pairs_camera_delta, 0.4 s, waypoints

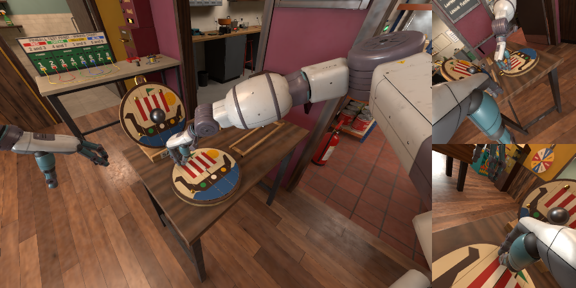R -147 74 705, 0 76 65, -93 -24 27, 0, tips 21 51 152, 30 65 155, 6 61 154. L -439 89 533, 0 76 66, -77 42 -49, 119, tips 21 14 152, 30 -130 154, 6 -130 154. Base. Head -23 41. Camera 1386, 0 -76 -65

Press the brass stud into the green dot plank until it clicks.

R: position x=+0 y=-14 z=-12 rotation rx=+0.1 ry=+0.0 rz=+0.1 thumb thumb_x=+1 thumb_y=+8 thumb_z=-2 index index_x=-1 index_y=-8 index_z=-3 middle middle_x=+0 middle_y=+0 middle_z=-1 | L: position x=+0 y=+0 z=-1 thumb thumb_x=+0 thumb_y=+0 thumb_z=+0 index index_x=+0 index_y=+0 index_z=+0 middle middle_x=+0 middle_y=+0 middle_z=+0 | base forward=+0 left=+0 turn_left=+0.0
